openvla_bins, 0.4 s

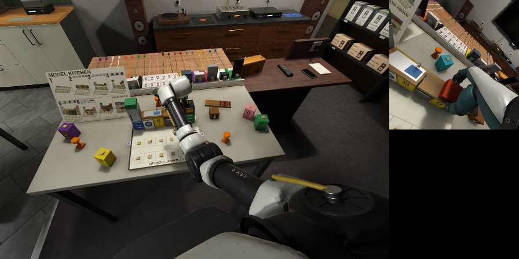R -84 -117 835, 1 64 77, -18 -76 63, 51, tips 15 13 124, 24 79 125, 7 79 125, -10 43 56, -22 42 51. Base. Head -24 50. Camera 695, 0 -64 -77

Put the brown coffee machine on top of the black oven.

135 107 106 128 128 128 167 128 124 128 127 132 128 128 132 128 128 127 135 128 126 132 128 128 128 128 128
